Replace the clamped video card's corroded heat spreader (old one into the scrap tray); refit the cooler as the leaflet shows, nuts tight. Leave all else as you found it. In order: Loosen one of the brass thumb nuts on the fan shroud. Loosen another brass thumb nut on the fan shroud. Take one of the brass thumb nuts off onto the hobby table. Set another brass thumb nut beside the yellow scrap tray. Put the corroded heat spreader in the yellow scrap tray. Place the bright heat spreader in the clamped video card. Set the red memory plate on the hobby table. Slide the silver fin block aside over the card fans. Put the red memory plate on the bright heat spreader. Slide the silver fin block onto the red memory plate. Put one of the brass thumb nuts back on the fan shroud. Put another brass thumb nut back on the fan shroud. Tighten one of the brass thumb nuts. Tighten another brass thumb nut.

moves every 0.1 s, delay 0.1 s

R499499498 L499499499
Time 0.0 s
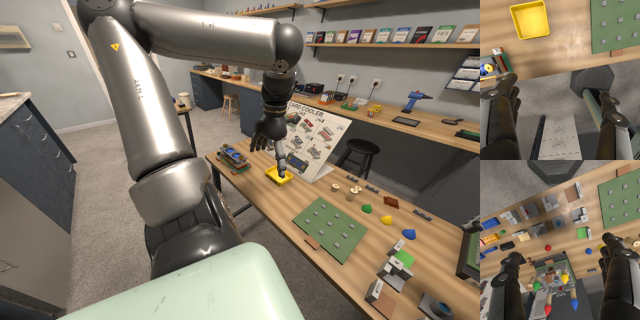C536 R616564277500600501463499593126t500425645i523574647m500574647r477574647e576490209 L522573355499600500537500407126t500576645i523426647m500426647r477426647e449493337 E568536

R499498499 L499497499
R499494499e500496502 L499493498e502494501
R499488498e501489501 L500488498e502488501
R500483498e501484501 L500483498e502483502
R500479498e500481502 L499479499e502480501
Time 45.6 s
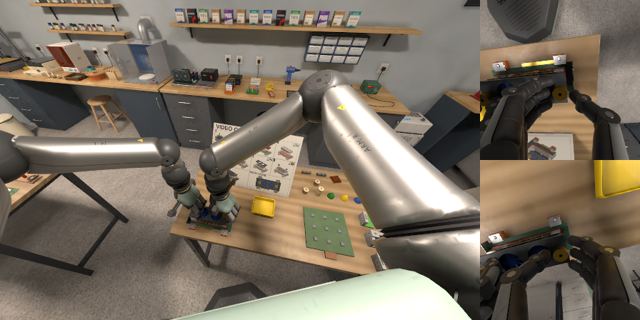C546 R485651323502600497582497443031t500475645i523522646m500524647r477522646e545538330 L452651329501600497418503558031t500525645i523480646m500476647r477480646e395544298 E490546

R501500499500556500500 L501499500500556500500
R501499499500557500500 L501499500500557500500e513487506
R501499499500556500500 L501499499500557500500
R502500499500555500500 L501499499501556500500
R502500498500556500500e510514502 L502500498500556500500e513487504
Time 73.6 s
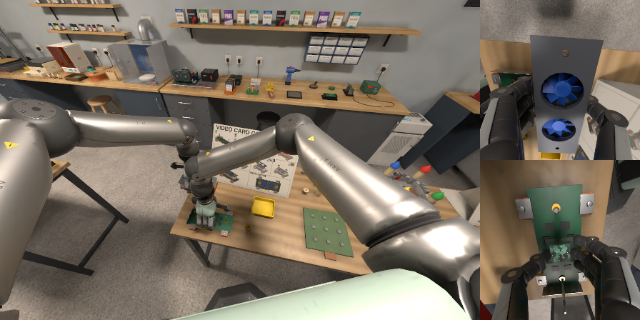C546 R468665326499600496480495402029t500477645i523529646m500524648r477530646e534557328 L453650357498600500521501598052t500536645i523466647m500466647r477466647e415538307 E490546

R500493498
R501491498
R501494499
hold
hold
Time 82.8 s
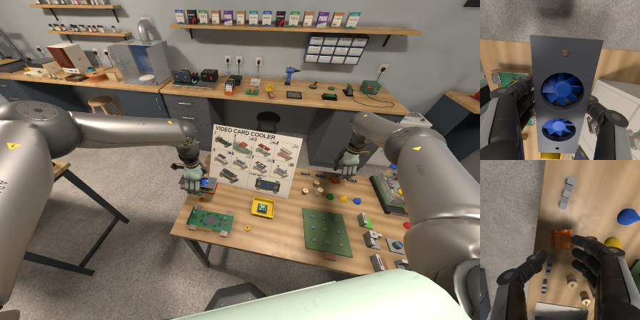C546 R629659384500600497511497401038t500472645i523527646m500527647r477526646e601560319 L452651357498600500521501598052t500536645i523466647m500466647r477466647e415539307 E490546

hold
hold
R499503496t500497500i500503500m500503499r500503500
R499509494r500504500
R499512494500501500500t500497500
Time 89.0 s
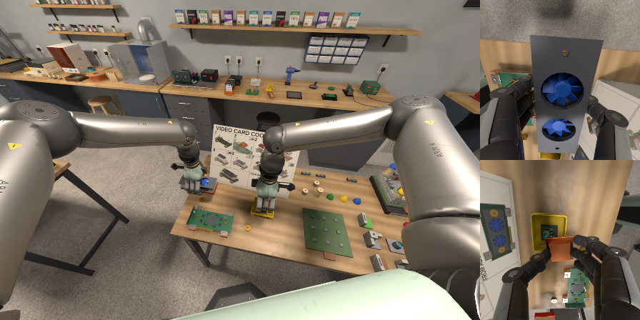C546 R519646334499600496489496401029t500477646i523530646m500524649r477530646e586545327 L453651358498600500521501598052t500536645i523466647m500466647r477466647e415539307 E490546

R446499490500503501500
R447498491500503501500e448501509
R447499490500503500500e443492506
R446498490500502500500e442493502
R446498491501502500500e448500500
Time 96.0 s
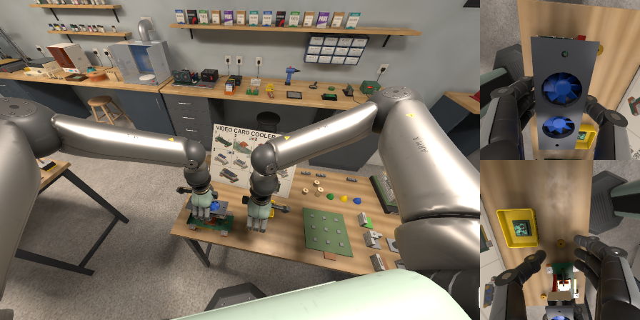C546 R516645317499600500480500402044t500468645i523530647m500530647r477530647e581542329 L467650327497600500521501598050t500534644i523467647m500467647r477467647e411537306 E490546

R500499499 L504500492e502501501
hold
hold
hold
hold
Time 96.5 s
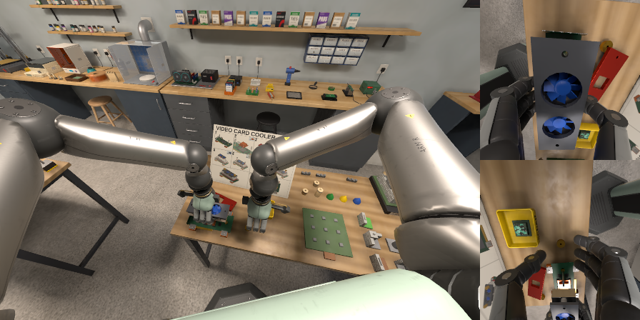C546 R516645317499600500480500402044t500468645i523530647m500530647r477530647e581542329 L468651325498600500521501598050t500534644i523467647m500467647r477467647e412537306 E490546

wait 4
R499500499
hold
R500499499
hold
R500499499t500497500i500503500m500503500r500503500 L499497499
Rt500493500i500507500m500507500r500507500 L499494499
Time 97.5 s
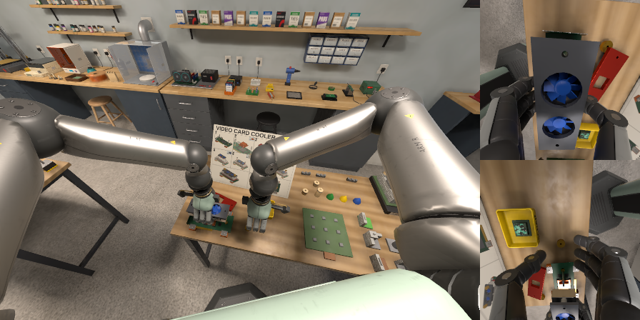C546 R516645317499600500480500402045t500468645i523530647m500530647r477530647e581542329 L468651325498600499521501598050t500534644i523467647m500467647r477467647e412537306 E490546

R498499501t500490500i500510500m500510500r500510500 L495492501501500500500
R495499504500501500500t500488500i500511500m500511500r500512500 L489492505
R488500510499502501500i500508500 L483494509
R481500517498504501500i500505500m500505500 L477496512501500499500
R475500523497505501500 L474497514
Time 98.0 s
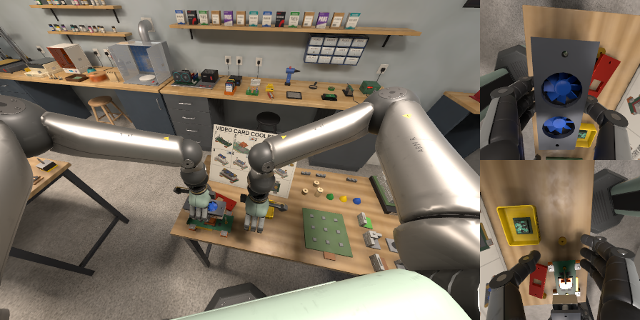C546 R513645320498600499478499402067t500457645i523541647m500542647r477542647e579543329 L464648328497600500521500598050t500534644i523467647m500467647r477467647e408535304 E490546

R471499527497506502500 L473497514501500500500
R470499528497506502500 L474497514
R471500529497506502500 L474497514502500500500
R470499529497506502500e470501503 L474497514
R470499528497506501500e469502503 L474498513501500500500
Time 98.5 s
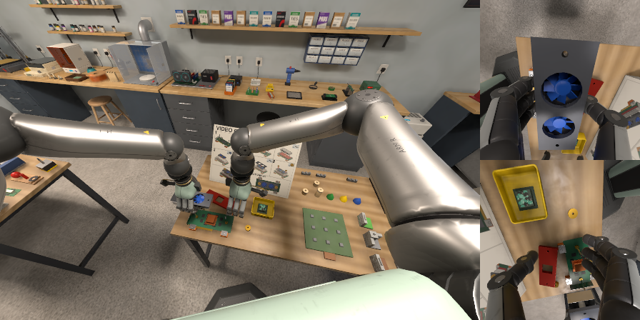C546 R497646336495600492467491406071t500455645i523543647m500544647r477544647e565545332 L448647337498600502521498598050t500534644i523467647m500467647r477467647e398534298 E490546

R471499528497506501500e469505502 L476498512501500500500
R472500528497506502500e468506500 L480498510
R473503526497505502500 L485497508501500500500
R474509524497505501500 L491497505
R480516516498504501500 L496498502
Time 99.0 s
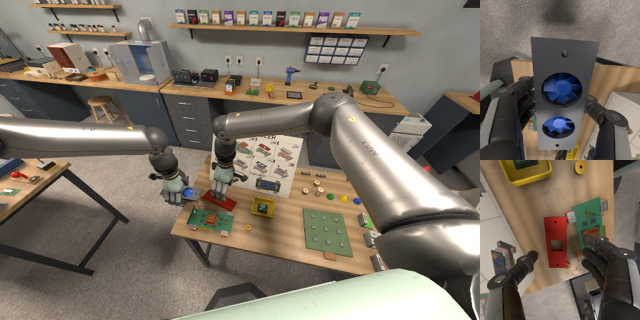C546 R481647351492599486458484411071t500455645i523543647m500544647r477544647e547548331 L437647343499600503521497598050t500534644i523467647m500467647r477467647e394534296 E490546

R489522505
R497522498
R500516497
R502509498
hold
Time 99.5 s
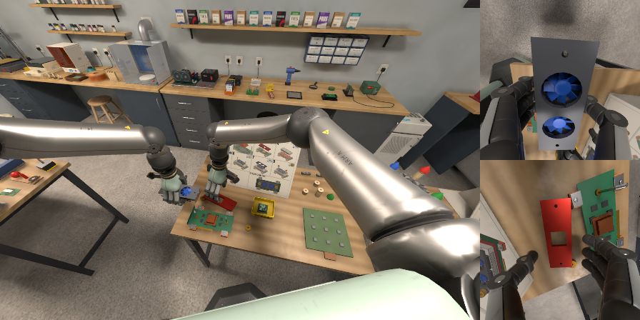C546 R476657354491598485455482412071t500455645i523543647m500544647r477544647e542555331 L437647343499600504521497598050t500534644i523467647m500467647r477467647e394534296 E490546

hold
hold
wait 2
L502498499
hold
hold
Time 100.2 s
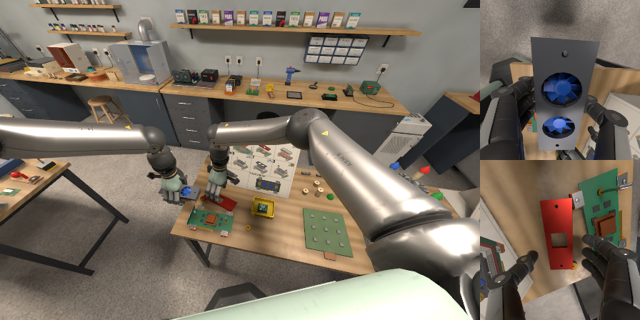C546 R476657354491598485455482412071t500455645i523543647m500544647r477544647e542555331 L437647343499600504521497598050t500534644i523467647m500467647r477467647e394534296 E490546

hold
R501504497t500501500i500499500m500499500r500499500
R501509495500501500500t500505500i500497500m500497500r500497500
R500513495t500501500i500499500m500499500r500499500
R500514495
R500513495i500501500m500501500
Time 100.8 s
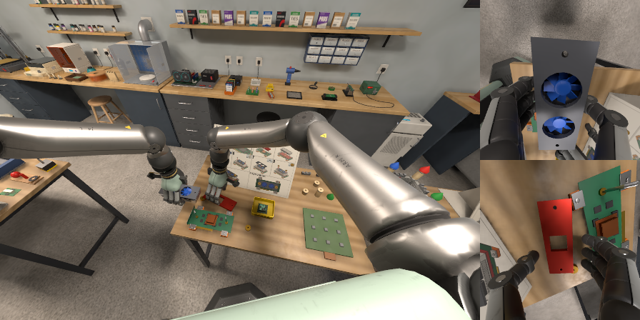C546 R476661353491598485455482413068t500457645i523542647m500542647r477542647e542558330 L437647343499600504521497598050t500534644i523467647m500467647r477467647e394534296 E490546

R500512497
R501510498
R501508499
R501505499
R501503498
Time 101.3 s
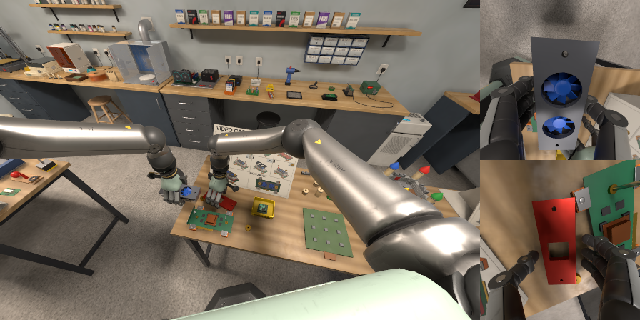C546 R476668352491598485455482413069t500456645i523543647m500543647r477542647e540562330 L437647343499600504521497598050t500534644i523467647m500467647r477467647e394534296 E490546

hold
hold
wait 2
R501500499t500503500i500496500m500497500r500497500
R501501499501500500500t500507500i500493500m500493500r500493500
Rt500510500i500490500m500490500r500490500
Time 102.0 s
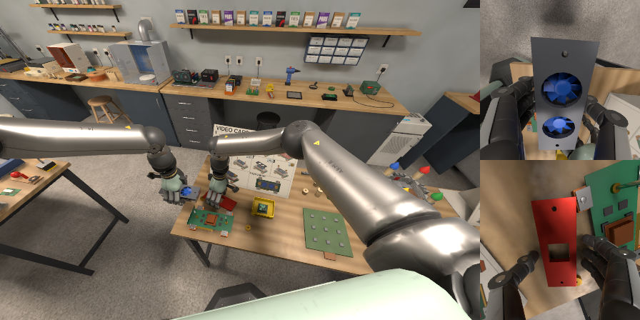C546 R476669352491599486455483413067t500457645i523541647m500542647r477541647e540562330 L437647343499600504521497598050t500534644i523467647m500467647r477467647e394534296 E490546

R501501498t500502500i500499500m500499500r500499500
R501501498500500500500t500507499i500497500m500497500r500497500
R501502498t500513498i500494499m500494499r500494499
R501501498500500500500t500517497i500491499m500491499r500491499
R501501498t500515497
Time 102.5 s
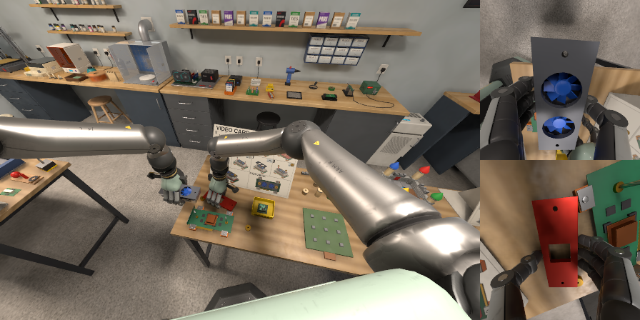C546 R476669352491599487454485412054t500464645i523535646m500535647r477535647e540562330 L437647343499600504521497598050t500534644i523467647m500467647r477467647e394534296 E490546

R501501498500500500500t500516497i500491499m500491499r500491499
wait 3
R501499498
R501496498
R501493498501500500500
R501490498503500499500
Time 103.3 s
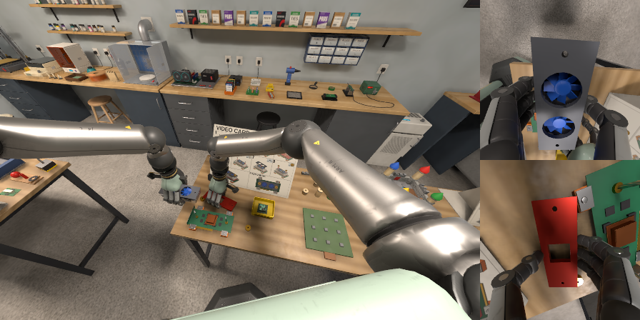C546 R476668352492599488454485412053t500464645i523534647m500534647r477534647e541562330 L437647343499600504521497598050t500534644i523467647m500467647r477467647e394534296 E490546

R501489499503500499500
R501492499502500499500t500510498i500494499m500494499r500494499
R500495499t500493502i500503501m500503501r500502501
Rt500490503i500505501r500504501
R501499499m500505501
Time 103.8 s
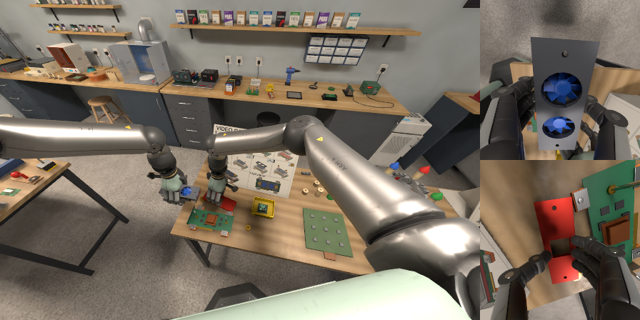C546 R476665352493599491454489412038t500473644i523528646m500528646r477528646e541559330 L437647343499600504521497598050t500534644i523467647m500467647r477467647e394534296 E490546

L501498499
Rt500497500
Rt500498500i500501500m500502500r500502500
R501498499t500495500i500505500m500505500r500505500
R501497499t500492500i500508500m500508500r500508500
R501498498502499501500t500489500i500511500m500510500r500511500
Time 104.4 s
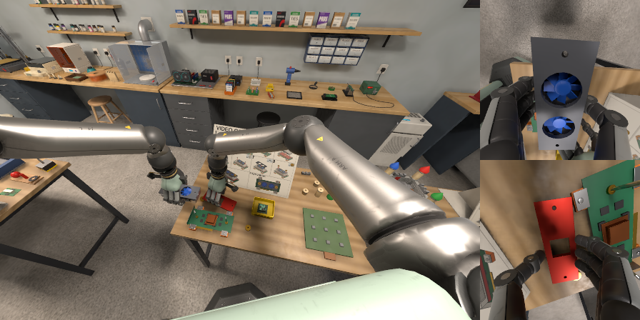C546 R476665352493599491454489412049t500466645i523533646m500533647r477533647e541559330 L437647343499600504521497598050t500534644i523467647m500467647r477467647e394534296 E490546

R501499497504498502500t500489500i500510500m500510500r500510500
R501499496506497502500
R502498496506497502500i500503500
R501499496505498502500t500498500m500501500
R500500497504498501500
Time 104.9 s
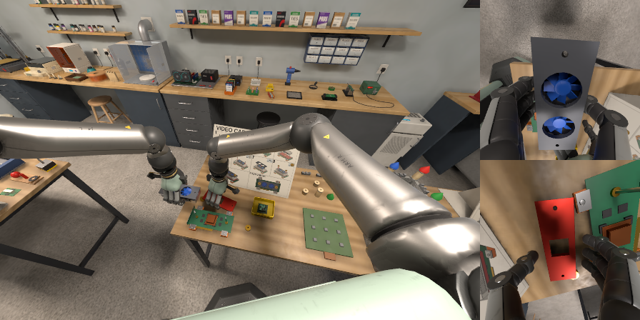C546 R476664351491600499458495409071t500455645i523544647m500544647r477543647e545558331 L437647343499600504521497598050t500534644i523467647m500467647r477467647e394534296 E490546

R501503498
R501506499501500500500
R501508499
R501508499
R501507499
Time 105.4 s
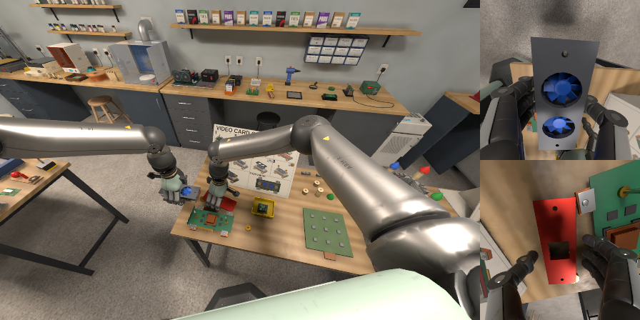C546 R476668351490600502459497409072t500455645i523544647m500544647r477544647e545560331 L437647343499600504521497598050t500534644i523467647m500467647r477467647e394534296 E490546

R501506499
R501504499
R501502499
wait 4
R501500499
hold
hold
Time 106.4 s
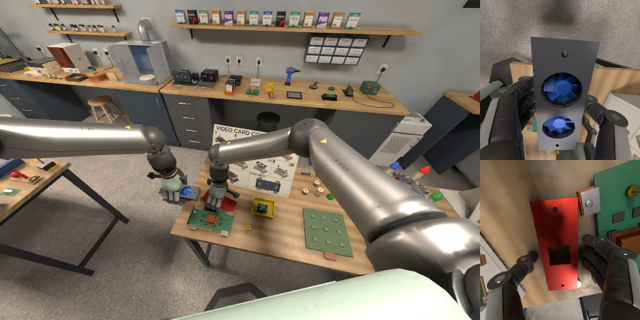C546 R476670351490600501459497409071t500455645i523544646m500544647r477543647e545562331 L437647344499600504521497598050t500534644i523467647m500467647r477467647e394534296 E490546

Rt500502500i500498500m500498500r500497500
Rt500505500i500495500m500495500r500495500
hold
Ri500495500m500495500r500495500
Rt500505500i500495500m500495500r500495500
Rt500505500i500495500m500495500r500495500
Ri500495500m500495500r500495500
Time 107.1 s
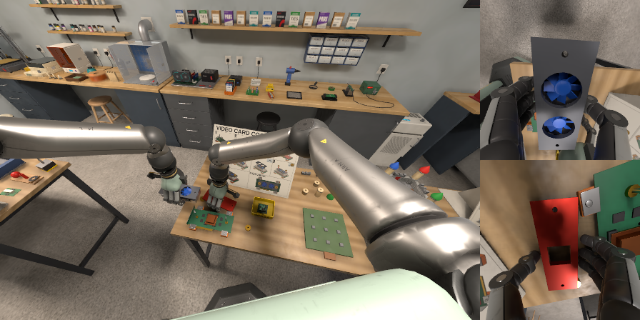C546 R476670351490600502459497409059t500459645i523539646m500537647r477536647e545562331 L437647344499600504521497598050t500534644i523467647m500467647r477467647e394534296 E490546

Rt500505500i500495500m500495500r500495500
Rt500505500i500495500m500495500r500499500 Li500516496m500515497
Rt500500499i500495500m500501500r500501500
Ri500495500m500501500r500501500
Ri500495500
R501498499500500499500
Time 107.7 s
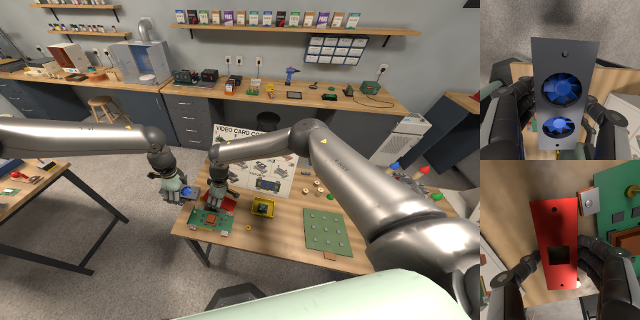C546 R476670351490600501459497409057t500461645i523535646m500535647r477535647e545562331 L437647344499600504521497598050t500535644i523467647m500467647r477467647e394534296 E490546

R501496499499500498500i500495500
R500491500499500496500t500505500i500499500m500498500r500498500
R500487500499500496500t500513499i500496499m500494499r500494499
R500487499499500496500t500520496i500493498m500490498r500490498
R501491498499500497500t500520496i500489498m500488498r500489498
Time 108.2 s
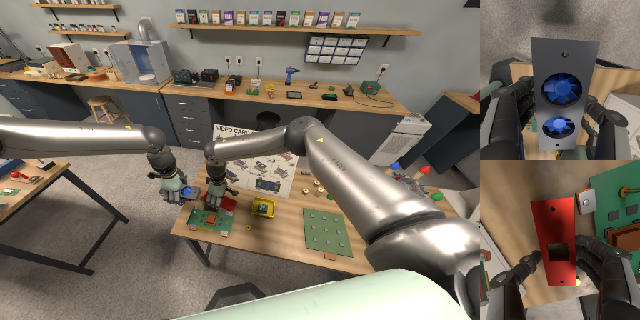C546 R476667351496600499459498409048t500466644i523531646m500532646r477532646e540559330 L437647343499600504521497598050t500535644i523467647m500467647r477467647e394534296 E490546

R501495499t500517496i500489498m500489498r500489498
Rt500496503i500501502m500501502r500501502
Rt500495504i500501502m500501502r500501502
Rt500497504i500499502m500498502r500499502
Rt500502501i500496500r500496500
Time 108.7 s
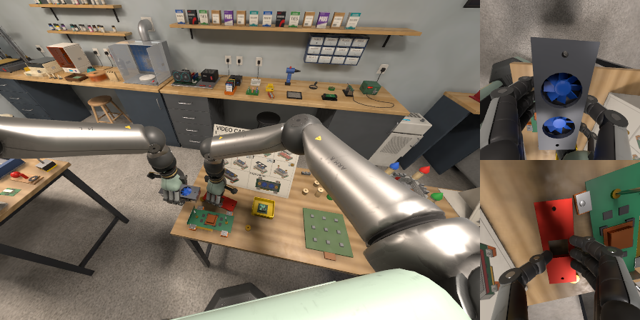C546 R476665351498600499459498409030t500477644i523525646m500525646r477525646e539558330 L437647343499600504521497598050t500535644i523467647m500467647r477467647e394534296 E490546

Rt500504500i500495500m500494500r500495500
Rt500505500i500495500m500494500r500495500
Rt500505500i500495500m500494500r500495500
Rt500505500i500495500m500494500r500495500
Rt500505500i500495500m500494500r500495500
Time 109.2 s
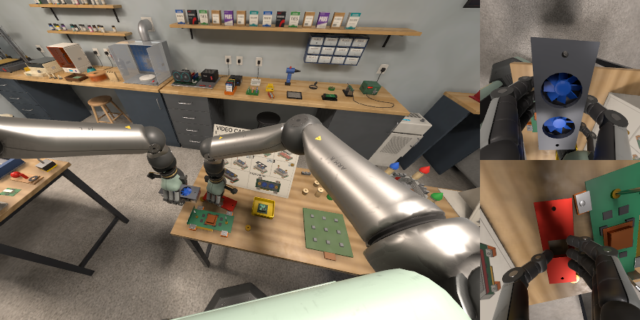C546 R476665351498600499459498409017t500481645i523518647m500516647r477518647e539558330 L437647343499600504521497598050t500535644i523467647m500467647r477467647e394534296 E490546

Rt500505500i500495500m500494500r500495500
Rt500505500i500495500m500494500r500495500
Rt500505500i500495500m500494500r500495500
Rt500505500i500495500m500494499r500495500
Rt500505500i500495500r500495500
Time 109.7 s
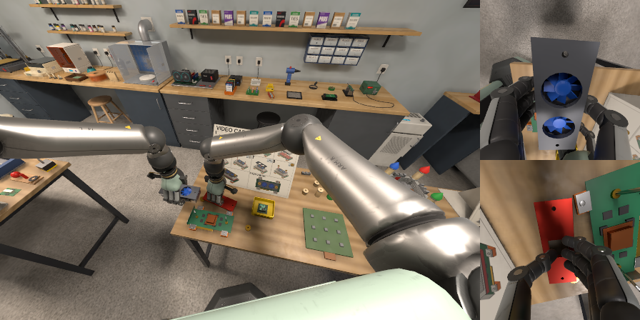C546 R476665351498600499459498409004t500487645i523512647m500509647r477512647e539558330 L437647343499600504521497598050t500535644i523467647m500467647r477467647e394534296 E490546

Rt500499500i500501500m500504500r500501500
R501497499t500494500i500505500m500508500r500505500
R501496499t500490500i500510500m500511500r500509500
R501496499t500488500i500511500m500512500r500511500
R501498499500500501500t500488500i500512500m500512500r500512500
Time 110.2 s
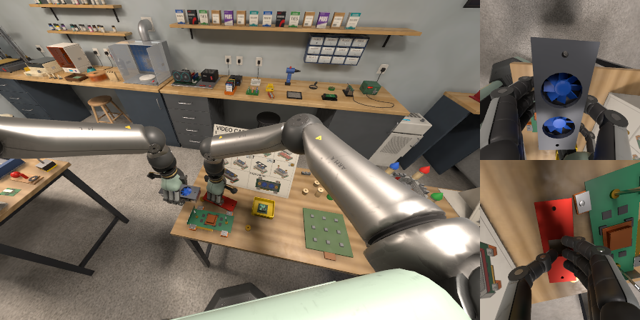C546 R476664351498600499459498409012t500484645i523514647m500514647r477514647e540558330 L437647343499600504521497598050t500535644i523467647m500467647r477467647e394534296 E490546

Rt500488500i500512500m500512500r500512500
R501499499501499501500t500487500i500512500m500512500r500512500
R500499499501499501500t500487500i500512500m500512500r500512500
R500499500501500501500t500487500i500512500m500512500r500512500
R501499500501500502500t500487500i500512500m500512500r500512500
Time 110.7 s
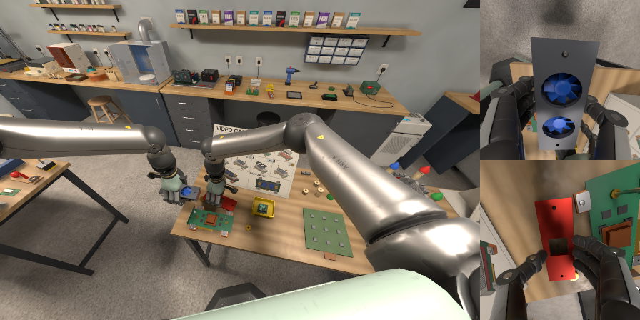C546 R475664351496600500459498409047t500467645i523532647m500531647r477532647e541558330 L437647343499600504521497598050t500535644i523467647m500467647r477467647e394534296 E490546

R501499499t500490500i500510500m500510500r500510500
Rr500506500
R500499499500499501500
hold
R500499499501500501500
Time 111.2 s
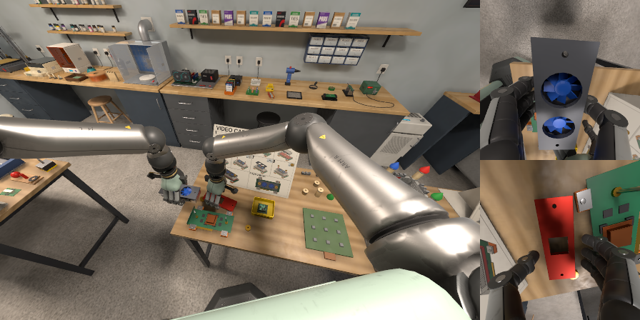C546 R475664351494600500460498408069t500456645i523543647m500543647r477542647e542558331 L437647343499600504521497598050t500535644i523467647m500467647r477467647e394534296 E490546

R500499499501500502500
hold
hold
R501499500501500501500
hold
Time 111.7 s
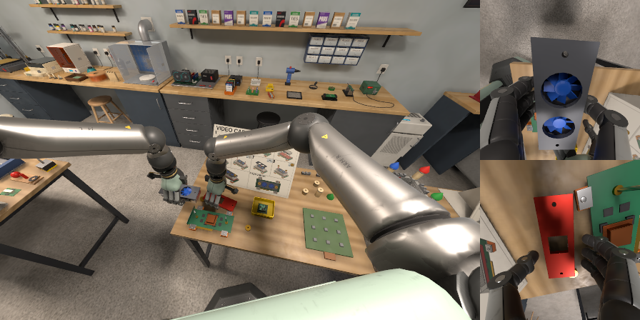C546 R475664351492600501460498408069t500456645i523543647m500543647r477542647e544558331 L437647343499600504521497598050t500535644i523467647m500467647r477467647e394534296 E490546

R500499499500499501500
R500499499500499502500
hold
R501502499501500501500
R501506499
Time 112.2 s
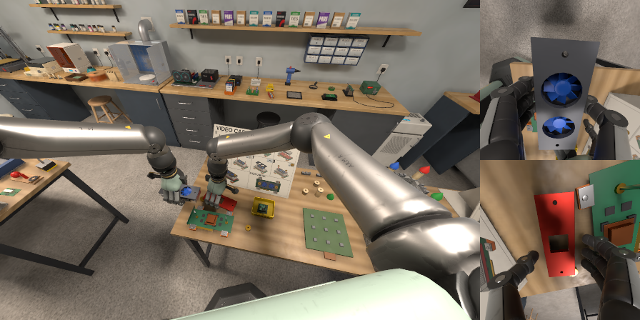C546 R474664351490599502461498408069t500456645i523543647m500543647r477542647e545558331 L437647343499600504521497598050t500535644i523467647m500467647r477467647e394534296 E490546

R501508499
R501508499
R501507499
R501506499
R500504499
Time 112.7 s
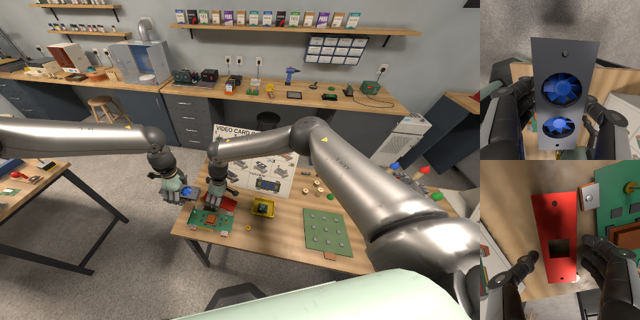C546 R474669351489599502461498408069t500456645i523543647m500543647r477542647e544561331 L437647343499600504521497598050t500535644i523467647m500467647r477467647e394534296 E490546

R500503499
hold
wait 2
Rt500503500i500497500m500497500r500497500
Rt500506500i500494500m500494500r500494500
Rt500510500i500491500m500491500r500491500
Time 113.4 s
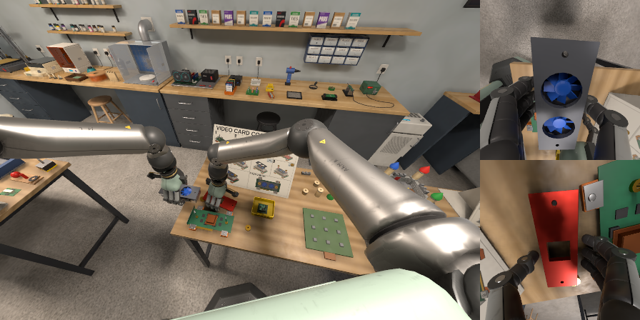C546 R474670352489599502461498408065t500458645i523541647m500541647r477540647e544562330 L437647343499600504521497598050t500534644i523467647m500467647r477467647e394534296 E490546

Rt500503500i500499500m500499500r500499500
Rt500505500i500498500m500498500r500498500
Rt500508498i500496499m500496499r500496499
Rt500514497i500493499m500493499r500493499
Rr500493499
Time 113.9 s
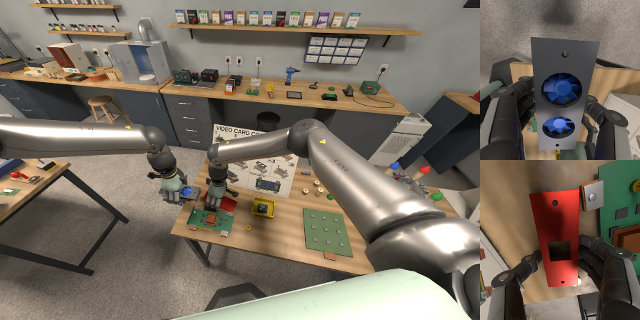C546 R474670352489599502461498408055t500464645i523536646m500536646r477536647e544562330 L437647343499600504521497598050t500535644i523467647m500467647r477467647e394534296 E490546

Rt500513498i500492499m500492499r500491499
hold
Rm500492499
Rr500492499
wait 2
R501498499
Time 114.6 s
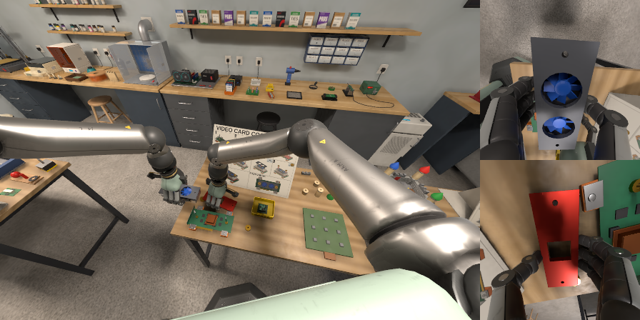C546 R474670351489599502461498408053t500464645i523535646m500535646r477535647e544562330 L437647343499600504521497598050t500535644i523467647m500467647r477467647e394534296 E490546

R501497499
R501496499
R501496499
R501496499
R501496499
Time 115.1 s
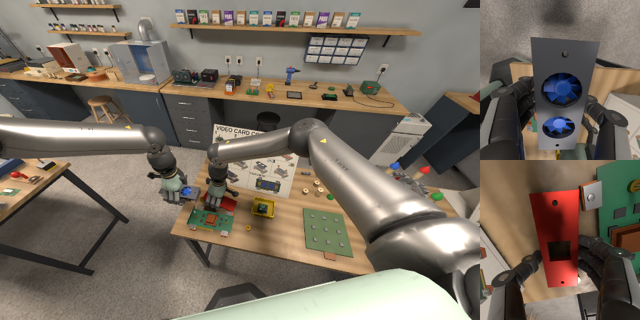C546 R474669351489599502461498408053t500464645i523535646m500535646r477535647e544562330 L437647343499600504521497598050t500535644i523467647m500467647r477467647e394534296 E490546

hold
hold
R501497499
hold
hold
R501496499500499499500
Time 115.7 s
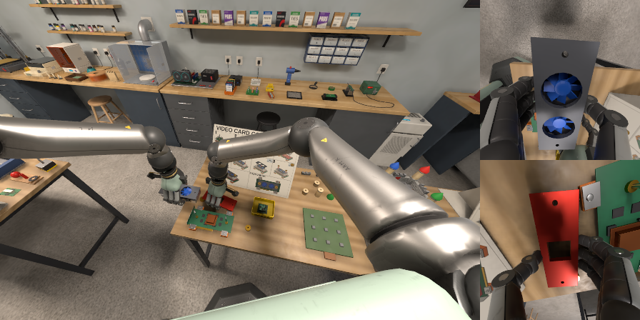C546 R474668351489599502461498408053t500464645i523535646m500535646r477535647e545561331 L437647343499600504521497598050t500534644i523467647m500467647r477467647e394534296 E490546

R501491499
R501484499499499498500
R501477499499498497500
R500472498499497496500
R500470496499497496500
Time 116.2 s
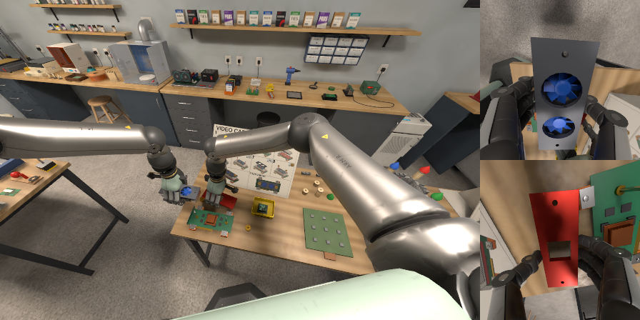C546 R474662351492600501463498407053t500464645i523535646m500535646r477535647e543557331 L437647343499600504521497598050t500535644i523467647m500467647r477467647e394534296 E490546

R498472489499496496500
R495477480499495497500
R493487474499495498500e490490498
R492495470499495499500
R492498469500495500500
